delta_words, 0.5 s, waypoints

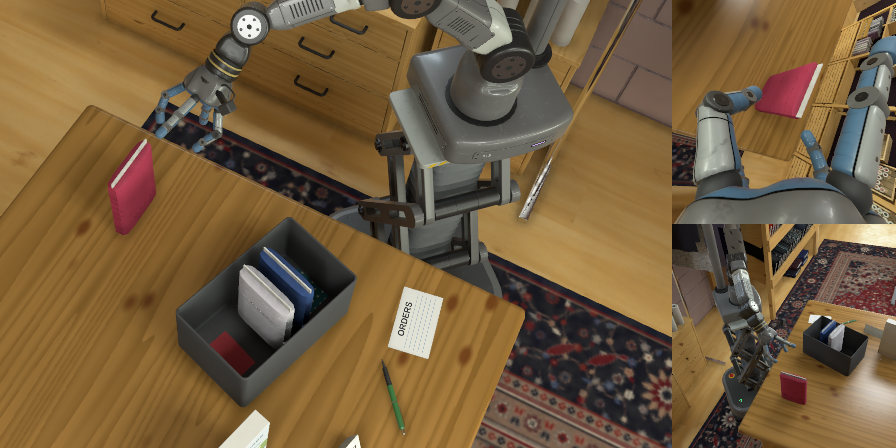R -121 1400 959, -50 71 -50, -80 -16 57, 65, tips 0 -39 123, 95 0 110, 0 39 123, -95 0 110. Camera 2554, 9 87 49, 99 -11 0

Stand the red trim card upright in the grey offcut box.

R left 50 down 24 away 15 tipnear 15 cw 4 tipright 1 open 1i502500499m500500500r498500499
